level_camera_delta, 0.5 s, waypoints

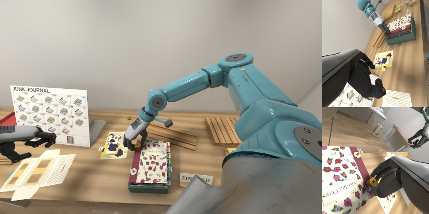R -98 439 270, 1 100 0, -87 1 -49, 24, tips 14 28 124, 24 67 125, 6 67 125. L -398 356 193, 0 100 0, -73 0 -69, 20, tips 17 -22 106, 17 -71 108, 6 -43 74. Base. Head -43 40. Camera 558, 0 64 76, 100 0 0

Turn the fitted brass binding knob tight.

R500500499500389500502t500498500i500501500m500500500 L500500500500500500501t500500500i500500500m500500500 B500500500 E500500
